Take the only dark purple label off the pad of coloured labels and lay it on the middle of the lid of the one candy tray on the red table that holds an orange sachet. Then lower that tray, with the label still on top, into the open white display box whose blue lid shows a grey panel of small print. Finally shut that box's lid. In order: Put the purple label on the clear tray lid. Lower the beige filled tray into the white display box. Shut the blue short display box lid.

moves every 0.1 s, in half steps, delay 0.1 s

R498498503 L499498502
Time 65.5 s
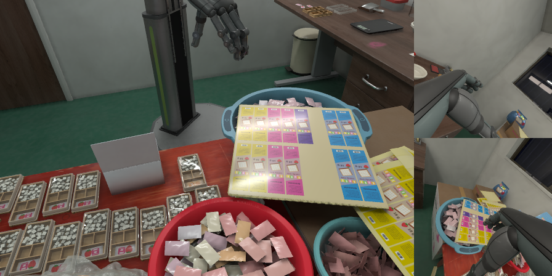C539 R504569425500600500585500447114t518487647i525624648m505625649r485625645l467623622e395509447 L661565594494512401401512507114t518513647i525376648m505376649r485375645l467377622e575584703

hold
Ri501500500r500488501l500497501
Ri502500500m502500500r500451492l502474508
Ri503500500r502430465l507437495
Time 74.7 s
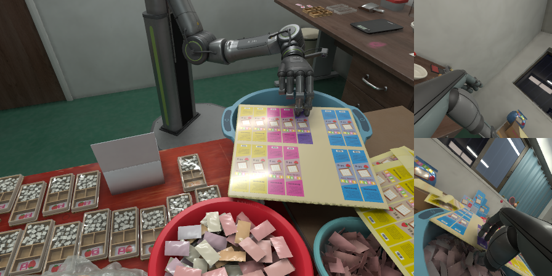C539 R559615417496582442487442419035t518527648i527580649m504580649r488548579l474547571e488602507 L661565595494511401401511507114t518513647i525376648m505376649r485375645l467377622e575584703

Ri500499500m500499500
hold
R499498502i500499500m500499500
R498498503m500499500
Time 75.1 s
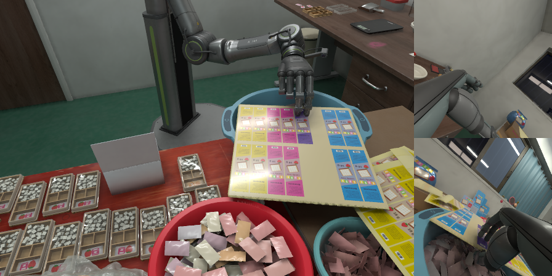C539 R559615417495582442487442419033t518528648i527579649m504579649r488548579l474547571e488602508 L661565595494511401401511507114t518513647i525376648m505376649r485375645l467377622e575584703

Ri500499500
Rm500499500
Ri500499500m500499500
R497498501
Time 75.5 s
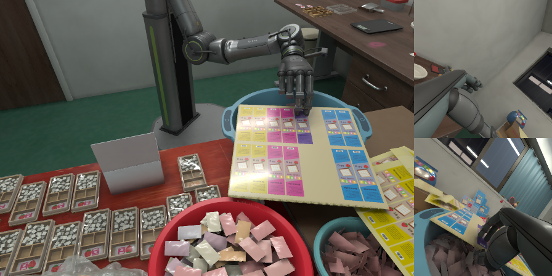C539 R559615417495582442487442419032t518528648i527578649m504578649r488548579l474547571e488602508 L661565595494511401401511507114t518513647i525376648m505376649r485375645l467377622e575584703

R498498503
Ri500499500m500499500
hold
Rm500499500
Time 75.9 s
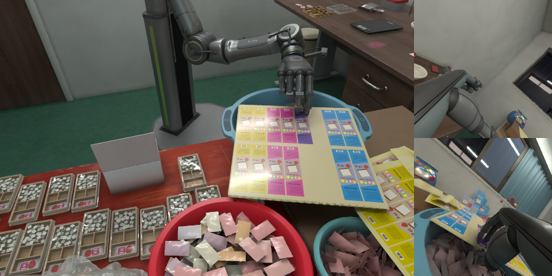C539 R559615418496582442487442419032t518528648i527577649m504578649r488548579l474547571e488602508 L661565595494512401401511507114t518513647i525376648m505376649r485375645l467377622e575584703

R497498501i500499500m500499500
hold
R498498503m500499500
Ri499499500m500499500
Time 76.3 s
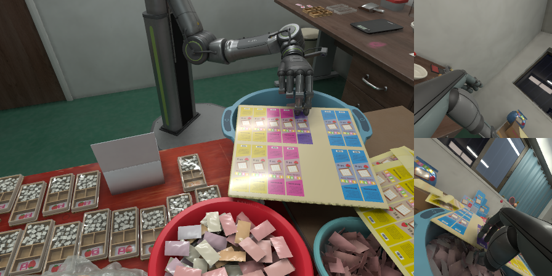C539 R559615418496582442487442419031t518528648i527576649m504576649r488548579l474547571e488602508 L661565595494512401401511507114t518513647i525376648m505376649r485375645l467377622e575584703

hold
R497500501m500499500
R497500501i500499500m500499500
R498500503
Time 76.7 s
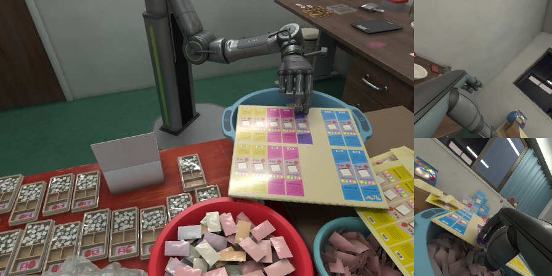C539 R559615418496582442487442419030t518528648i526575649m504576649r488548579l474547571e488602509 L661565595494512401401511507114t518513647i525376648m505376649r485375645l467377622e575584703

Ri500499500
Ri500499500
Ri500499500
R497498501i500499500
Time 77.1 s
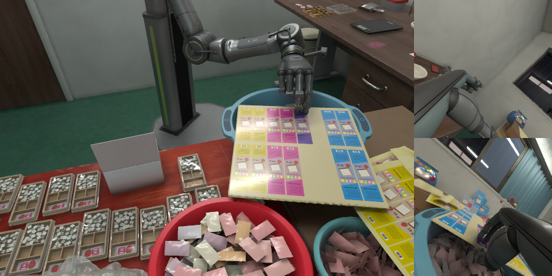C539 R559615419495582442487442419029t518528648i526574649m504576649r488548579l474547571e488602509 L661565595494511401401511507114t518513647i525376648m505376649r485375645l467377622e575584703

Ri500499500
R498498503i500499500
Ri500499500
Ri500499500
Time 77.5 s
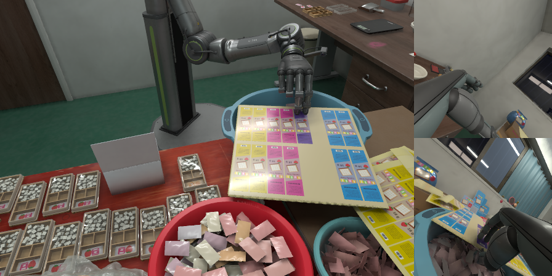C539 R559615419495582442487442419028t518528648i526573649m504576649r488548579l474547571e488603509 L661565595494511401401511507114t518513647i525376648m505376649r485375645l467377622e575584703

R497500501i500499500
R497500501i500499500m500498500
R499500502i500499500
R498500503
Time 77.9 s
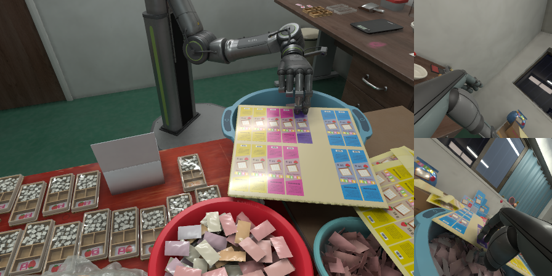C539 R560614419496582442487442419028t518528648i526572649m504576649r488548579l474547571e488603510 L661565595494511401401511507114t518513647i525376648m505376649r485375645l467377622e575584703

Ri500499500m501498499
hold
R497500501i500499500
hold
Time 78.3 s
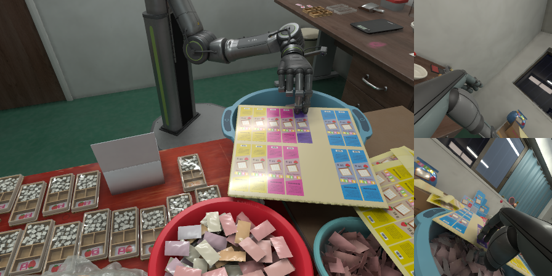C539 R560614420495582442487442419027t518529647i526571649m505576650r488548579l474547571e488603510 L661565595494511401401511507114t518513647i525376648m505376649r485375645l467377622e575584703

Ri500499500
R497500501i500498500
hold
Ri499498499
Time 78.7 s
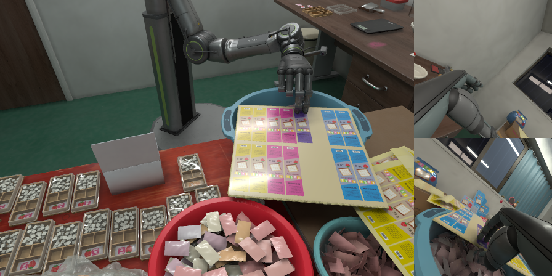C539 R560614420496582442487442419026t518529647i526571649m505575649r488548579l474547571e488603510 L661565595494511401401511507114t518513647i525376648m505376649r485375645l467377622e575584703

Ri499497499m500499500
hold
hold
Ri500498499m500499500
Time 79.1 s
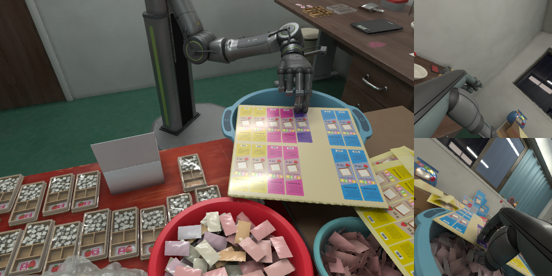C539 R560614420496582442487442419025t518529647i525570649m505574649r488548579l474547571e488603510 L661565595494511401401511507114t518513647i525376648m505376649r485375645l467377622e575584703

hold
hold
Ri500499500m500499500
R497502501i500499500
R499502502
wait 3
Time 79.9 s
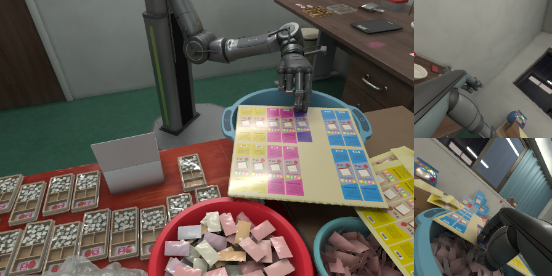C539 R560614420495581442487442419025t518529647i525569649m505574649r488548579l474547571e488603511 L661565595494511401401511507114t518513647i525376648m505376649r485375645l467377622e575584703

R499502502
hold
hold
R497502501
hold
R498502503
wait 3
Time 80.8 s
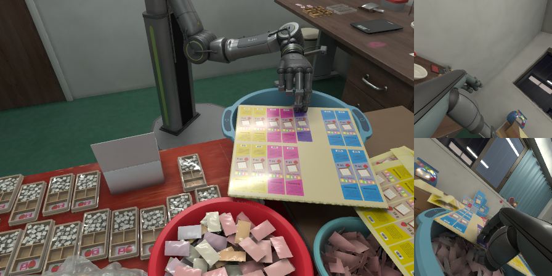C539 R560614421495581442487442419025t518529647i525570649m505574649r488548579l474547571e488603511 L661565595494511401401511507114t518513647i525376648m505376649r485375645l467377622e575584703

hold
R499502502
R498502503
hold
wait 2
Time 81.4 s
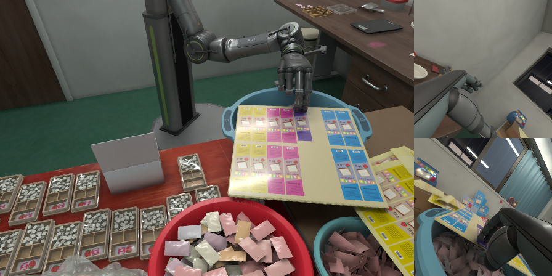C539 R560614422495581442487442419025t518529647i525570649m505574649r488548579l474547571e489603512 L661565595494511401401511507114t518513647i525376648m505376649r485375645l467377622e575584703

R497502501
hold
R498502503
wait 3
R497502501
R499502502
R498502503
hold
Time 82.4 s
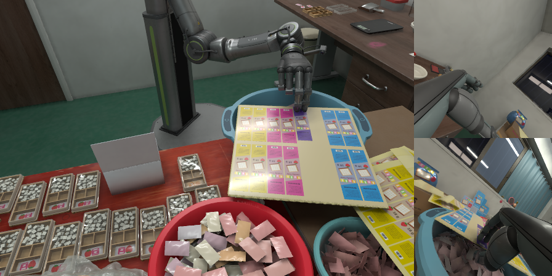C539 R560614422495581442487442419025t518529647i525570649m505574649r488548579l474547571e489603512 L661565595494511401401511507114t518513647i525376648m505376649r485375645l467377622e575584703

hold
R497502501
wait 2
R498502503
hold
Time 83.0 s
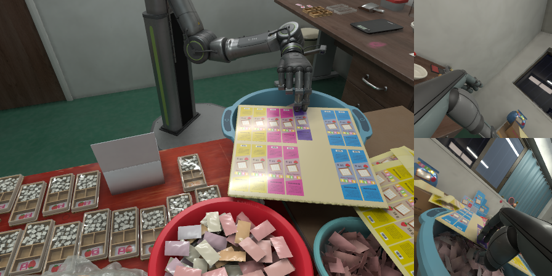C539 R560614422495581442487442419025t518529647i525570649m505575649r488548579l474547571e489603512 L661565595494511401401511507114t518513647i525376648m505376649r485375645l467377622e575584703

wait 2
R497502501
hold
R496502502
hold
R498502503
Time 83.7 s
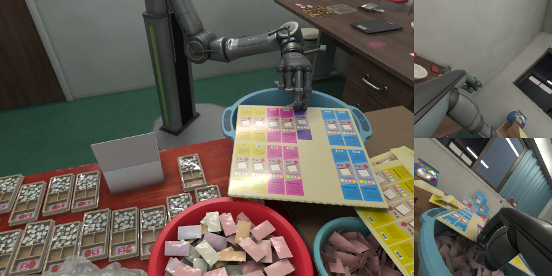C539 R560614423495581442487442419025t518529647i525570649m505575649r488548579l474547571e489603513 L661565595494511401401511507114t518513647i525376648m505376649r485375645l467377622e575584703

Ri500499500
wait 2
R497502501i500498499
hold
R498502503
Ri500499500
hold
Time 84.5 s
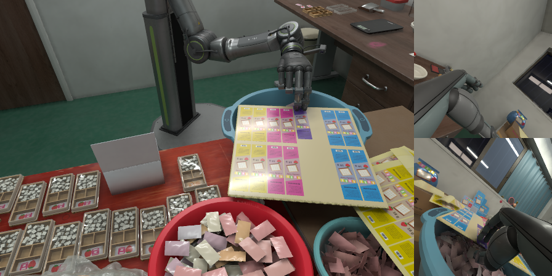C539 R560614424496581442487442419025t518529647i526570649m505575649r488548579l474547571e489603513 L661565595494511401401511507114t518513647i525376648m505376649r485375645l467377622e575584703

hold
R496502502
hold
Ri500498499
hold
R499502502
Ri500499500
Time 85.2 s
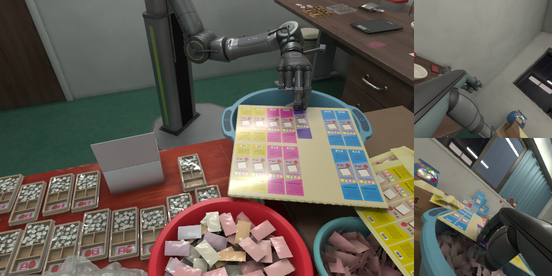C539 R560614424496581442487442419025t518529647i526570649m505575649r488548579l474547571e489604514 L661565595494511401401511507114t518513647i525376648m505376649r485375645l467377622e575584703

hold
R497502501
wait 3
R496502502
hold
hold
R499504502
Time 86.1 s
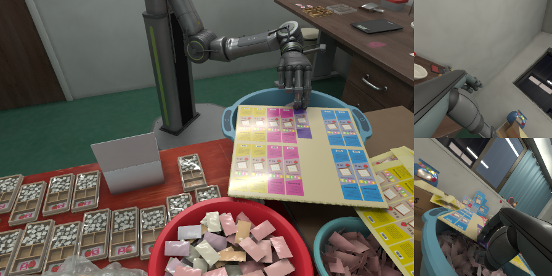C539 R560614424496581442487442419026t518529647i526570649m505575650r488548579l474547571e489604514 L661565595494511401401511507114t518513647i525376648m505376649r485375645l467377622e575584703

hold
R498504503
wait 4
R498502503
hold
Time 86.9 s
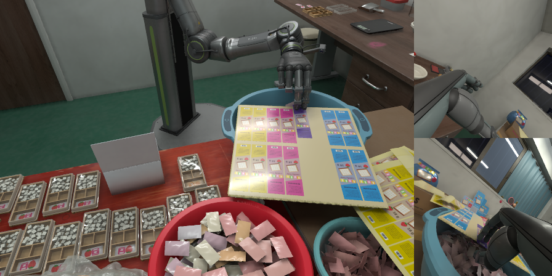C539 R560614425496581442487442420026t518529647i526571649m505576650r488548579l474547571e489604515 L661565595494511401401511507114t518513647i525376648m505376649r485375645l467377622e575584703

hold
hold
R496504502
R498504503
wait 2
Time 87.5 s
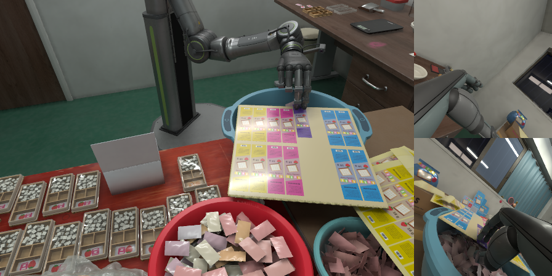C539 R560614425496581442487442420026t518529647i526571649m505576650r488548579l474547571e489604515 L661565595494511401401511507114t518513647i525376648m505376649r485375645l467377622e575584703

hold
R496502502
Rm500498499
R496502502
hold
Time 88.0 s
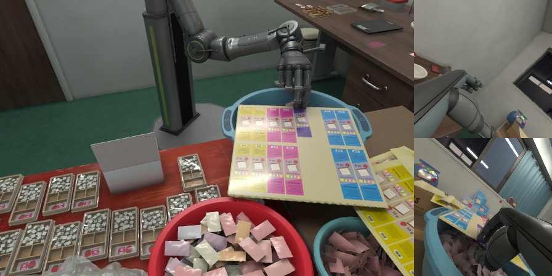C539 R560614426496581442487442420026t518529647i526571649m505576650r488548579l474547571e489604516 L661565595494512401401511507114t518513647i525376648m505376649r485375645l467377622e575584703

R499504502
R499504502
hold
hold
hold
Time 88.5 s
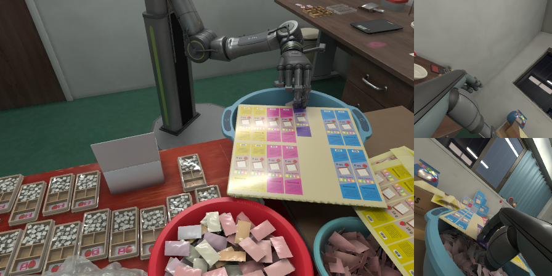C539 R561615426496581442487442420026t518529647i526571649m505575649r488548579l474547571e489604516 L661565595494511401401511507114t518513647i525376648m505376649r485375645l467377622e575584703

hold
R497504501
hold
R496504502
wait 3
R499504502
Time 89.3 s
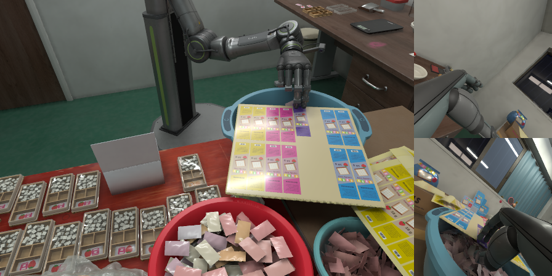C539 R560615427496581442487442420026t518529647i526571649m505576649r488548579l474547571e489604516 L661565595494511401401511507114t518513647i525376648m505376649r485375645l467377622e575584703

hold
hold
R497502501
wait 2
R497504501
hold
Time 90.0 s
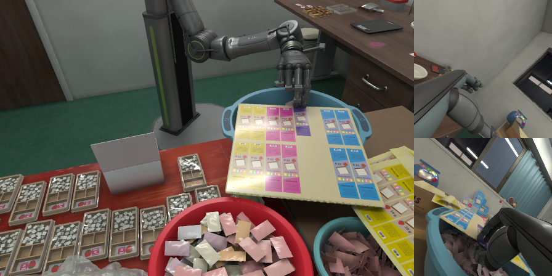C539 R561615427496581442487442420026t518529647i526571649m505576649r488548579l474547571e489604517 L661565595494511401401511507114t518513647i525376648m505376649r485375645l467377622e575584703

Rt500503501i502507500m501504500
R494502499502500501500t500500501i503514500m502508500
R492500495502502504500t500497500i503518499m502511499
R486498492501504506500t500496500i502511500m504510500
R486498492501504506500i500502500m502503500
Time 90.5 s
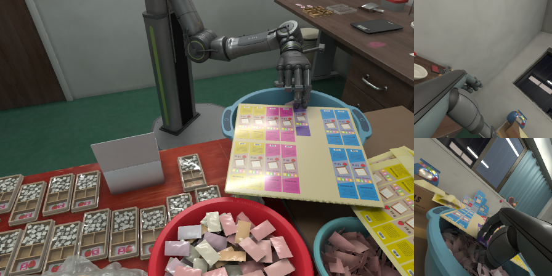C539 R560615427495582443488442419036t518529648i528583649m506583649r488548579l474547571e489604517 L661565595494511401401511507114t518513647i525376648m505376649r485375645l467377622e575584703

Rm500499500
R493500496501502503500i499497500
Rm499498500
hold
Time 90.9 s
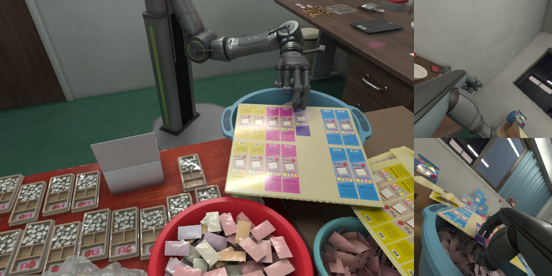C539 R559615426491582443488443419041t518526648i528585649m508586649r488548579l474547571e489604515 L661565595494511401401511507114t518513647i525376648m505376649r485375645l467377622e575584703

hold
R497496501t500503500i500498500m500498500
R497494501t500505500i500495500m500495500
R497492501t500505500
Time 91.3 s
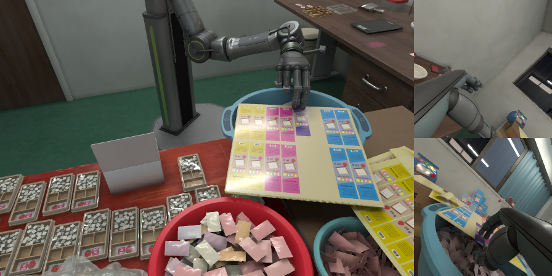C539 R558615426491582443488442419038t518528648i528584649m507584649r488548579l474547571e489604515 L661565595494512401401511507114t518513647i525376648m505376649r485375645l467377622e575584703

Rt500505500i500495500m500495500
R498494499t500504500i500495500m500495500
R498494499t500504500i500495500
R497492501t500504500i500495500m500495500
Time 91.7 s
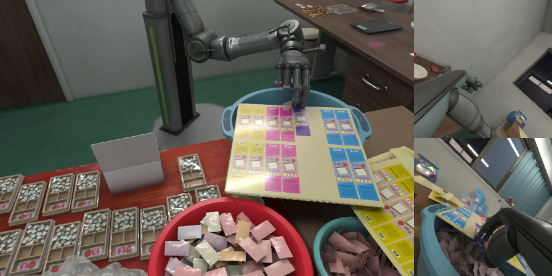C539 R558614426491582443488443419025t518534648i528577649m507577649r488548579l474547571e490604515 L661565595494511401401511507114t518513647i525376648m505376649r485375645l467377622e575584703

Rt500504500i500495500m500495500
R498494503t500505500i500495500m500495500
R499494502t500505500i500495500m500495500
Rt499505500i500495500m500495500
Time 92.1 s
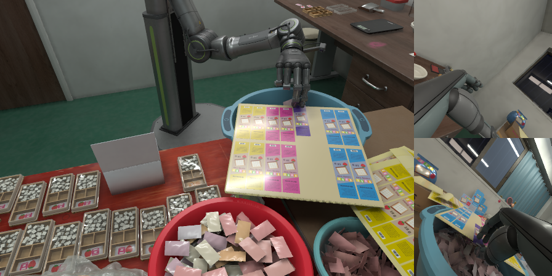C539 R558613426491582443488443419014t518539648i528571649m507571649r488548579l474547571e490603515 L661565595494511401401511507114t518513647i525376648m505376649r485375645l467377622e575584703

Rt499505500i500495500m500495500
R497498501t500505500i500495500m500495500
Rt500505500i500495500m500495500
Rt500506500i500494500m500495500
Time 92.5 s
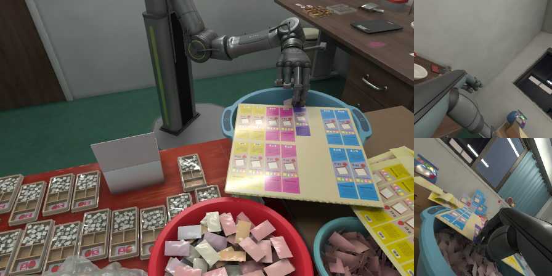C539 R559613426491582443488443419003t518544648i528565649m507565649r488548579l474547571e490603515 L661565595494511401401511507114t518513647i525376648m505376649r485375645l467377622e575584703

Rt500506500i500494500m500495500
Rt500506500i500494499m500495500
Rt500508499m500494499
Rt500509497i499495498m500496497r500500499l501500499
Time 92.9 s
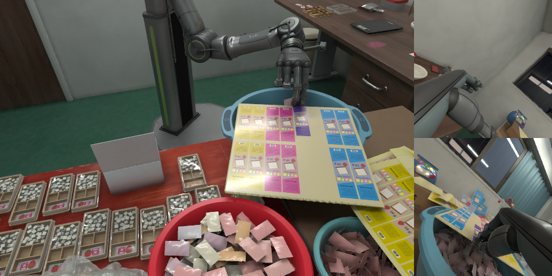C539 R559612427491582443488442419000t518547650i529560650m508562650r488548579l474547571e490603515 L661565595494511401401511507114t518513647i525376648m505376649r485375645l467377622e575584703

Rt501515495i497493497m499493496r500500497l501500497
Rt501519493i496490496m499491495r500500496
Rl501500497
Rr500500497l501501497
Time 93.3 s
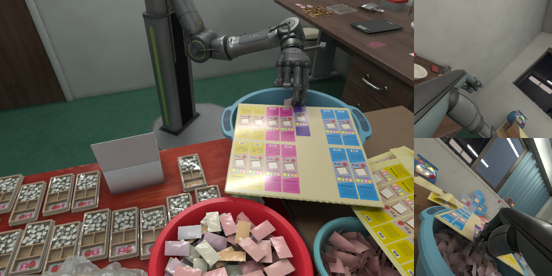C539 R559613426491582443488442419000t518548649i529561650m508562650r488548576l475547569e490603515 L661565595494511401401511507114t518513647i525376648m505376649r485375645l467377622e575584703

R497496501r500500497
R497486498r500500497l500500497
R497474498r500501497l500500497
R498464496r500501497
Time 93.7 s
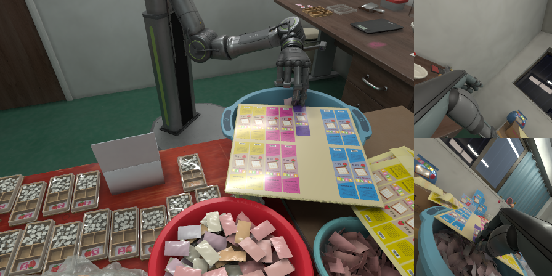C539 R559612426491582443488442419000t518548649i529560650m508561650r488548572l475547565e490603515 L661565595494511401401511507114t518513647i525376648m505376649r485375645l467377622e575584703

R496456491r500501497l500501497
R494446482r500501497
R494436472l500501498
R492428467r499501498
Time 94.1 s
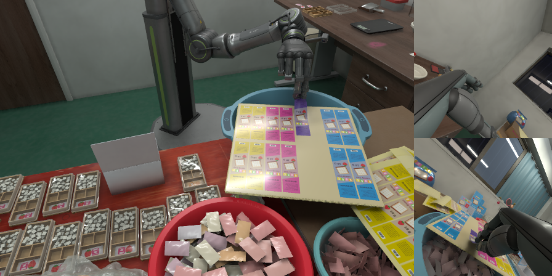C539 R558604424491582443488442419000t518548649i529560650m508561650r489549568l474548562e491602513 L661565595494511401401511507114t518513647i525376648m505376649r485375645l467377622e575584703

R492422464r499502499l500501499
R491412461r499502499
R486406458r500502499
R482402456
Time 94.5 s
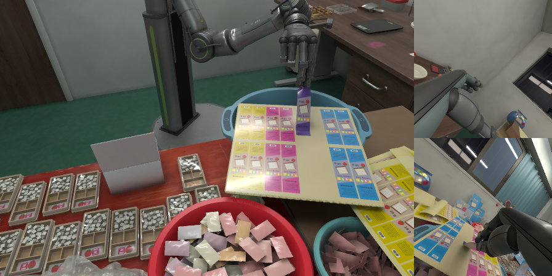C539 R557591418491582443488443419000t518548649i529560650m508561650r488551567l474550561e493599504 L661565595494511401401511507114t518513647i525376648m505376649r485375645l467377622e575584703

R463414458500496500500
R430434461498490499500
R396462466497486501500
R372484470497482501500
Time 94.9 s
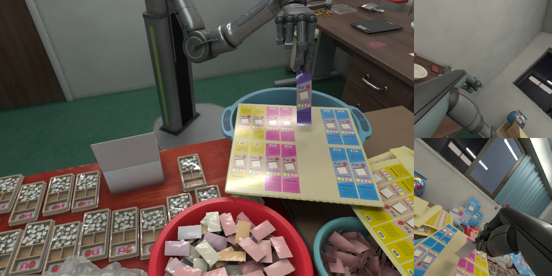C539 R550577411493582443490442419000t518548649i529560650m508561650r488551567l474550561e490594491 L661565595494511401401511507114t518513647i525376648m505376649r485375645l467377622e575584703

R363496474497482501500
R362502476498480499500
R361504477497480498500
R361504477497480501500
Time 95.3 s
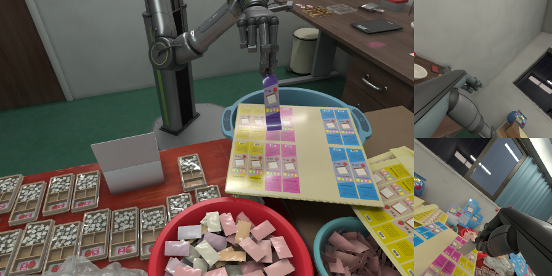C539 R528577406499581441499441419000t518548649i529560649m508561650r488551567l474550561e463596481 L661565595494512401401511507114t518513647i525376648m505376649r485375645l467377622e574584703

R364502479497480501500
R369500480497482501500
R373502480498482499500
R378504481498482499500
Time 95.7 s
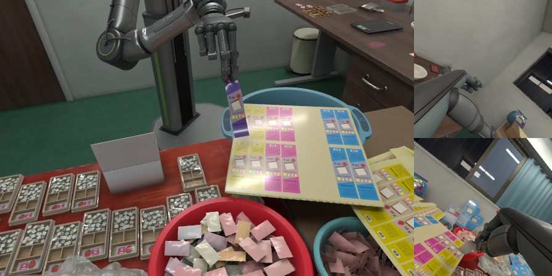C539 R506577402506579439508439421000t518548649i529560649m508561650r488551567l474550561e426586471 L661565595494512401401511507114t518513647i525376648m505376649r485375645l467377622e575584703

R381508483500482500500
R392526485500484500500
R405550486500486500500
R433576491
